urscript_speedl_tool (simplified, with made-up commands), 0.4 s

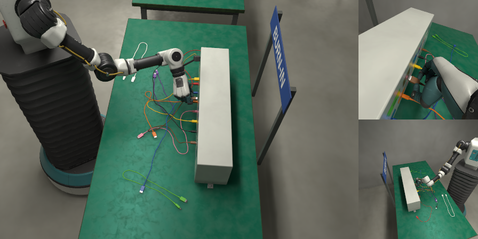R 98 1244 983, 42 91 -2, -7 1 -100, 4, tips 19 32 107, 18 57 109, 7 45 63, -10 43 56, -22 42 51. Base. Camera 1344, 3 82 57, 100 -3 0

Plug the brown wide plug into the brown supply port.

speedl(in_tool([0.005, 0.001, 0.004, 0.00, 0.02, 0.00]), a=5)
rq_move(255)
set_thumb([0.000, 0.000, 0.000])
set_index([0.000, 0.000, 0.000])
set_middle([0.000, 0.000, 0.000])
set_ring([0.000, 0.000, 0.000])
set_little([0.000, 0.000, 0.000])
set_base([0.000, 0.000, 0.000])
